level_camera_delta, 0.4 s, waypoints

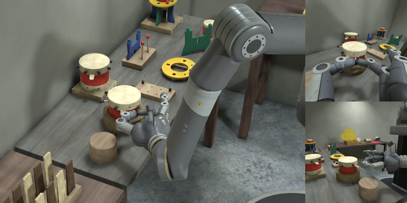R -21 922 1223, -36 12 92, 93 -1 37, 3, tips 0 -14 157, 30 94 177, 0 12 159, -30 94 176. Camera 1021, 2 58 81, 100 -3 0

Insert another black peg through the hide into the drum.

R492500510501504501497t500511494i500501499m500480488r500500500
